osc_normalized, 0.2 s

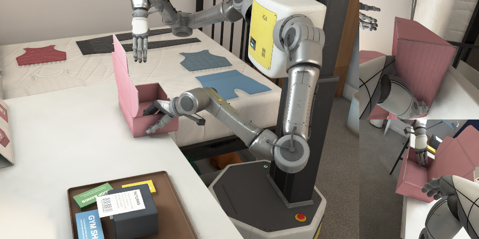R 541 -224 934, -1 -3 -100, 24 97 -3, 104, tips 7 -23 126, 25 126 126, 7 126 128, -11 126 123. L 595 171 808, 68 -1 -73, -4 100 -6, 8, tips 16 -37 135, 25 -61 136, 6 -61 136, -11 -61 132. Base. Camera 779 1400 1578, -20 -84 -51, -97 23 1

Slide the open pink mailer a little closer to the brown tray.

[0.000, 0.000, 0.000, 0.000, 0.000, 0.000, -1.00, 0.000, 0.000, 0.000, 0.000, 0.000, 0.000, 0.000, 0.000, 0.000, 0.000, 0.000, 0.000, 0.053, 0.043, 0.004, 0.000, 0.000, 0.000, 1.00, -0.001, -0.001, -0.008, 0.001, -0.006, 0.001, 0.000, 0.009, 0.000, 0.000, 0.000, 0.000, 0.000, 0.000, 0.000]
